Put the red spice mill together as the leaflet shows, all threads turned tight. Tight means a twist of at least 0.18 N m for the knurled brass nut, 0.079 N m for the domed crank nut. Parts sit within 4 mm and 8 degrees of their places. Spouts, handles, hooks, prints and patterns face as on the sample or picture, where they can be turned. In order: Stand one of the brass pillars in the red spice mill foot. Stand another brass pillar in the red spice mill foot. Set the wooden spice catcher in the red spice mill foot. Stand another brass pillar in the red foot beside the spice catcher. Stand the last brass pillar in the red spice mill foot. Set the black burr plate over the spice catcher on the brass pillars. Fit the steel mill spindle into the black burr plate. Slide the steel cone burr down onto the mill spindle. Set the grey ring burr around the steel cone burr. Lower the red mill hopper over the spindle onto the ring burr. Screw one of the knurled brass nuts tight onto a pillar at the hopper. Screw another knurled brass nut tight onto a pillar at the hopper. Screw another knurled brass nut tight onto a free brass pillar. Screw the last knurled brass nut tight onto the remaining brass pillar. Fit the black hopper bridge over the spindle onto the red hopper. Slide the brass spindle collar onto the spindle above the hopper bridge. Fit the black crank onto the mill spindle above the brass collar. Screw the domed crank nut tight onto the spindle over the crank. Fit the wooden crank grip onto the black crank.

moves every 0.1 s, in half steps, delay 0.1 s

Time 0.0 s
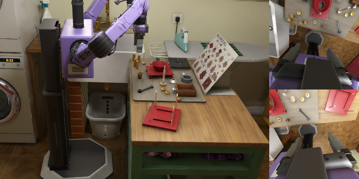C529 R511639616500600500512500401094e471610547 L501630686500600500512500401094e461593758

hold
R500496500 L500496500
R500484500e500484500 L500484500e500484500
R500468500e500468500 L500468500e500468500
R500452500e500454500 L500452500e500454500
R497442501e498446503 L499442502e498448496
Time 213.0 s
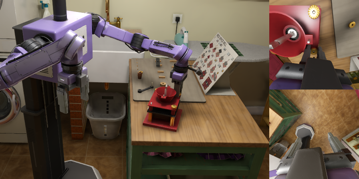C529 R455638471500600500447500415094e381621464 L563684579500600500553500585026e514641645

L497500493498528499500e499508494
L497500491497512501500
L496500492
hold
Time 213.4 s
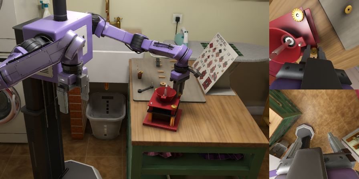C529 R455638471500600500447500415094e381621464 L563684579500600501573499569026e514642645

hold
hold
L496500492
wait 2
L496500492499524502500
L496500492499546502500
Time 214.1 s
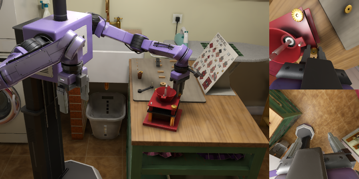C529 R455638471500600500447500415094e380621464 L563684579500600500573500568026e514642645

L496500492499548502500
L496500492497536501500e498508496
L494500491497520501500
hold
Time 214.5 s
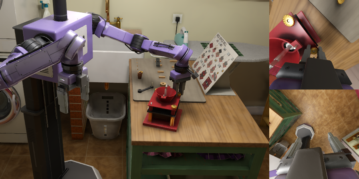C529 R455638470500600500447500415094e380621464 L564684579500600500588500547026e514642645

hold
hold
L493500493499500502510
L493500493499500502505
hold
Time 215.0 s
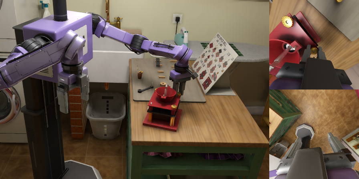C529 R455638471500600500447500415094e380621464 L564684579500600500589500546028e513642645

L498498499500500500500
L497490498
L497474498
L495446497
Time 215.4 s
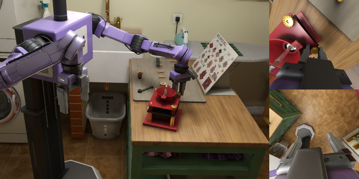C529 R455638470500600500447500415094e380621464 L563684578500600500589500545031e513642644

L497418498500498500500
L494416508500482500500
L497442527500456500500
L496476545500430500500
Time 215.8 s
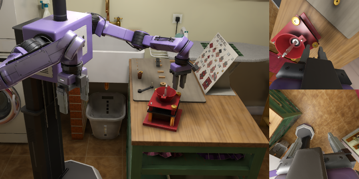C529 R455638470500600500447500415094e380621464 L563672578500600500588500548031e516636645

L497500558499410502500
L494512566499398502500
L493514568499394502500e495492569
L491514567502394501500e490490568
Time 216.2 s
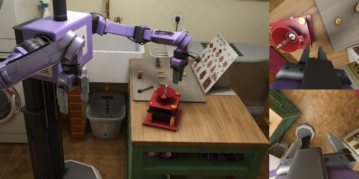C529 R455638470500600500447500415094e380621464 L562670588500600500552500585031e516631656

L493516565502394501500e487490566
L493516565502392501500e485486565
L494516566499392502500e483492561
L494516566499392502500e480488562
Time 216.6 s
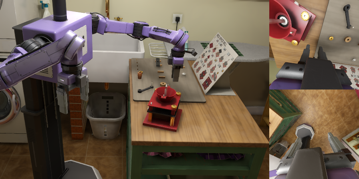C529 R455638470500600500447500415094e381621464 L560673600500600500487500599031e514629669

L493516568500394500500e480486559
L493516565502396501500e479486553
L493520560502400501500e478492548
L495526554502410501500e477498542
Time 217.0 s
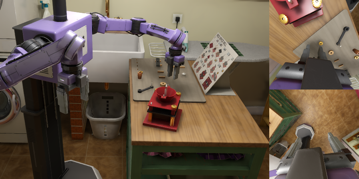C529 R455638470500600500447500415094e381622464 L559676612500600500427500569031e510627680

L494536549500420500500
L495546540500436500500
L496556531500450500500
L497566522500464500500
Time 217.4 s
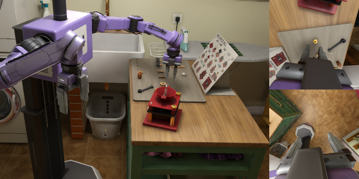C529 R455638470500600500447500415094e380621465 L558682621500600500403500523031e506627687

L500574514500478500500
L500576507500490500500e497530498
L499570502500496500500
L498554499
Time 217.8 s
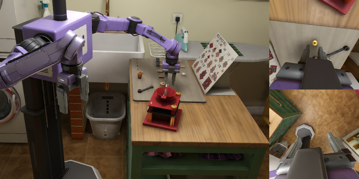C529 R455638470500600500447500415094e380621464 L558695624500600500400500505031e505630689

L500532500
hold
hold
L500500500
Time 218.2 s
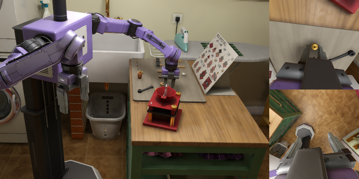C529 R455638470500600500447500415094e381621464 L558703624500600500400500505031e505633688

hold
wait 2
L497512501500500500508
L493524503
L495532504
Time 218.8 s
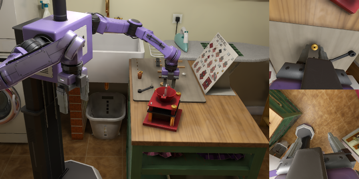C529 R455638470500600500447500415094e381621464 L558704624500600500400500505039e505634688

L498532503
L500522500
hold
hold
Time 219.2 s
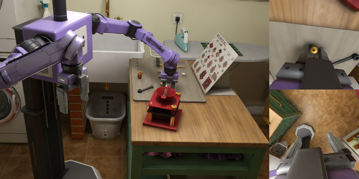C529 R455638470500600500447500415094e381621464 L557709625500600500400500505039e505635687

hold
L500500500500500500462
L500500500
hold
hold
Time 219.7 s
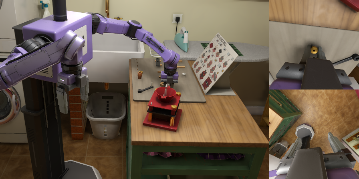C529 R455638470500600500447500415094e381621464 L557709625500600500400500505025e505635687

L500496500
L500482500
L500462500e498492506
L500438500e499482509
L499420502e498478511
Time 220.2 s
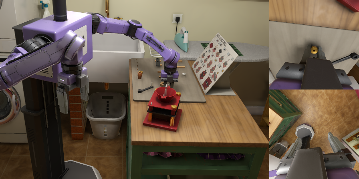C529 R455638470500600500447500415094e381621464 L557706625500600500400500505025e505634688

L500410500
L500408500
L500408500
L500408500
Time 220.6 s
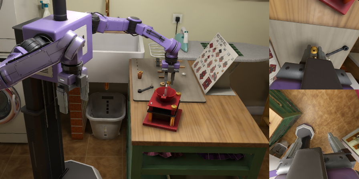C529 R455638470500600500447500415094e380621464 L557691625500600500400500505025e505629690

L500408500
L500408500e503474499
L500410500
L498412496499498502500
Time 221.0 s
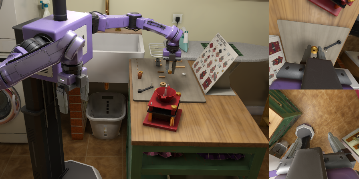C529 R455638470500600500447500415094e380621464 L557674625500600500400500505024e505623690

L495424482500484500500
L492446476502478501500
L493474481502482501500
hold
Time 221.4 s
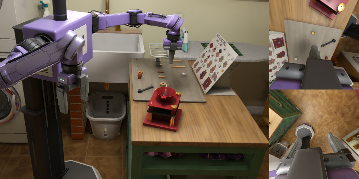C529 R455638470500600500447500415094e380621465 L556659622500600500400500497000e506617688

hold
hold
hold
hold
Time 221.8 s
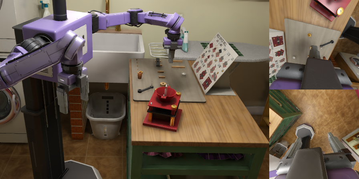C529 R455638470500600500447500415094e380621465 L556658621500600500400500494000e507616688

L504528501500494500539
L511562502500488500500
L518604505500482500500
L524632507500478500500e502548494
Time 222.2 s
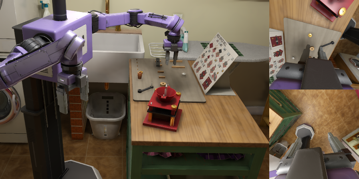C529 R455638470500600500447500415094e380621465 L557663621500600500400500490039e507618688

L527646506498476499500e502556489
L527648506498476499500e500560486
L521626505499480497500e501548484
L512602503501488498500e500538486
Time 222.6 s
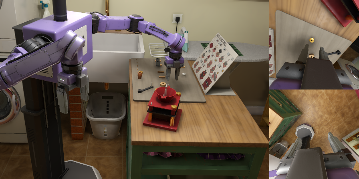C529 R455638470500600500447500415094e380621464 L562688622499600500403499476039e507627686

L506564502499494497500
L502532501
hold
L500502500
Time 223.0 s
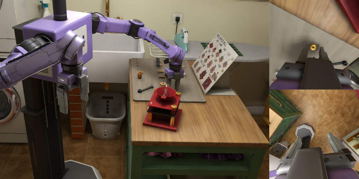C529 R455638470500600500447500415094e380621464 L563702623500600500404500471039e507632684

hold
hold
hold
L501510506
L501522510
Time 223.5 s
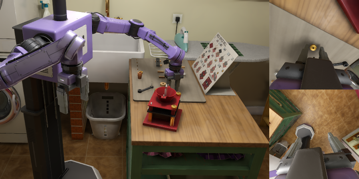C529 R455638470500600500447500415094e380621464 L563703623500600500404500471039e507633684

L499532512
L498534506
L501524503
hold
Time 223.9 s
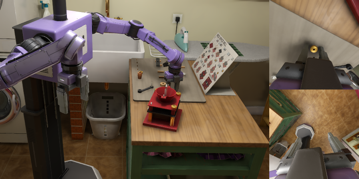C529 R455638470500600500447500415094e380621464 L563708624500600500404500471039e507634684

hold
hold
L498500499500498500461
hold
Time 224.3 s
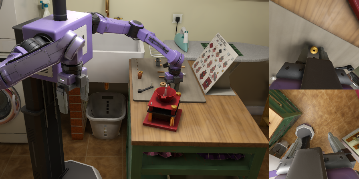C529 R455638470500600500447500415094e380621464 L563709624500600500404500471038e507634684

hold
hold
L500496500
L500482500
L500462500
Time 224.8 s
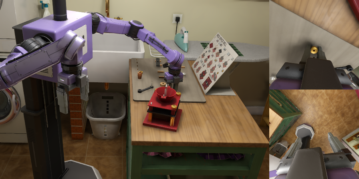C529 R455638470500600500447500415094e380621464 L563709624500600500405500470026e507634684

L500438500e499484509
L500420500
L500410500
L500408500
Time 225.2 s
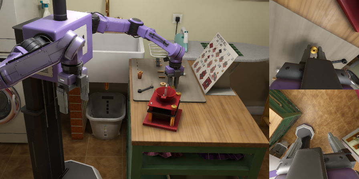C529 R455638470500600500447500415094e380621464 L563697624501600500405500470026e507631685

L500408500
L500408500e503470502
L500408500e502474501
L500410500
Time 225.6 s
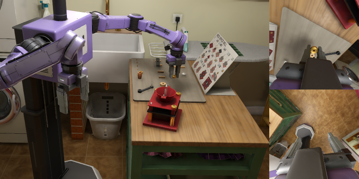C529 R455638470500600500447500415094e380621465 L563680624501600500405500470026e507624687

L500408500
L499412497502498501500
L491422482501486503500
L482438459501468503500
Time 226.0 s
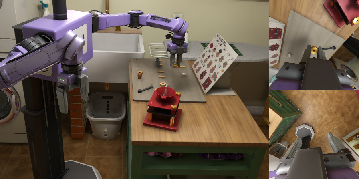C529 R455638470500600500447500415094e380621465 L563663624500600500405500469025e508618687

L466460424500440500500e519474465
L452480396500416500500e522476452
L441492376500400500500e526470436
L438498369500392500500e524462429
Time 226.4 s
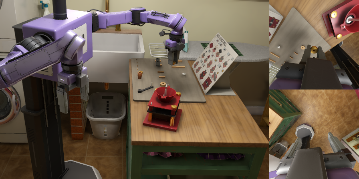C529 R455638470500600500447500415094e380621465 L557657610500600500425500434025e511613681

L437498368500390500500e522458416
L437500368500390500500e518456409
L437500368497390501500e513456402
L437500368498390499500e505456395
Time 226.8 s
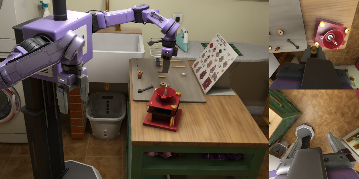C529 R455638470500600500447500415094e380621464 L545657585500600501484501401025e515605665

L438500369498392499500e497458390
L442504374498396499500e490462390
L450518394498414499500e488480407
L463536422498436499500
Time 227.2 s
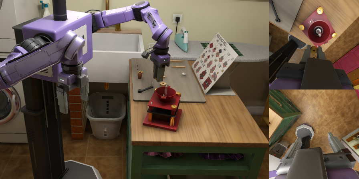C529 R455638470500600500447500415094e380621464 L534657562500600501549501413025e515597645

L479558457497462501500
L493570481
L499570497
L502556501e508532498
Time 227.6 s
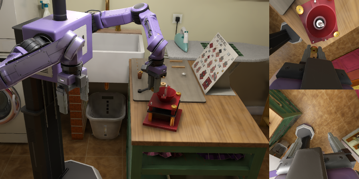C529 R455638470500600500447500415094e380621464 L530667554500600500568501427025e514598635

L499540502
L500526500
L500514500
L500508500
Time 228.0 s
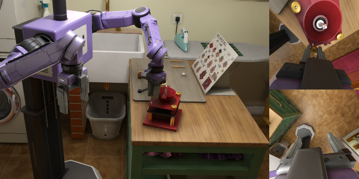C529 R455638470500600500447500415094e380621465 L530675554500600500568500426025e515603635

hold
hold
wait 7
L492510497
L486520496
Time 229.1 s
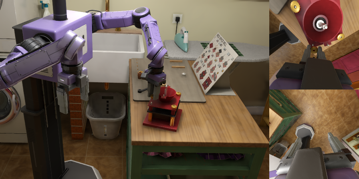C529 R455638470500600500447500415094e380621465 L530675554500600500568500426025e515603635

L486526496
L492524497
L498522499
L500520500
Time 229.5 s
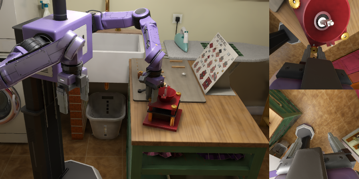C529 R455638470500600500447500415094e380621465 L528679553500600500568500426025e515605634

L500518500e502514501
L500518500
hold
L500520500
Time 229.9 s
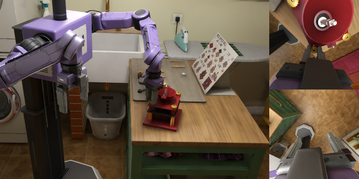C529 R455638471500600500447500415094e380621465 L528681553500600500568499426025e515606633

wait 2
L499506502
L501492503
L504476505
L509464508
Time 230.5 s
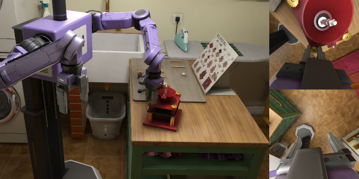C529 R455638470500600500447500415094e380621465 L528681553500600500568500426025e515606633

L506468509e501490510
L503480507
hold
L504498501
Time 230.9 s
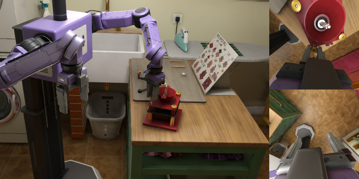C529 R455638470500600500447500415094e380621464 L529676554500600500568500426025e515603635

hold
hold
hold
L496510499
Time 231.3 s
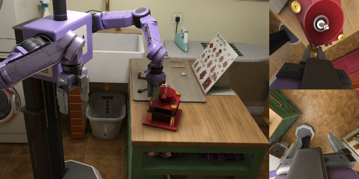C529 R455638470500600500447500415094e380621465 L530676554500600500568500426025e515603635

L495520497
L495528497
L497526498
L498522499
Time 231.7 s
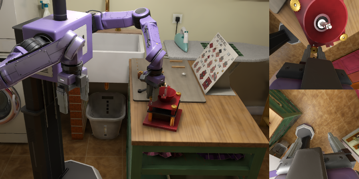C529 R455638470500600500447500415094e380621465 L529678554500600500568500426025e515604634

L500518500
L500516500
L500516500
hold
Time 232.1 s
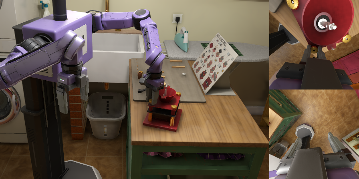C529 R455638470500600500447500415094e380621465 L529682554500600500568500426025e515606634

hold
L500504500500544500504e504520505
L500504500500590500500
L500504500500622500500e507542512
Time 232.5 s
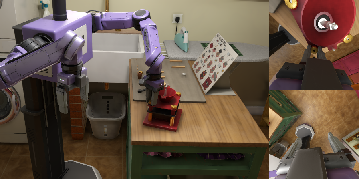C529 R455638470500600500447500415094e380621465 L529683554500600500563500422025e515607634

L500502500500630500500
L500502500500632500500e504538508
L500502500500632500500e504540505
L501502498500632500500
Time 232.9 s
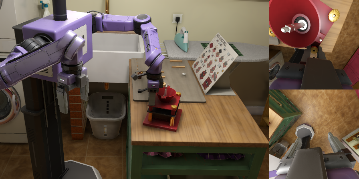C529 R455638470500600500447500415094e380621464 L529683554500600500489500401025e516613635

L501502498500624500500e500534507
L501502498500586500500
L501502498500542500500
hold
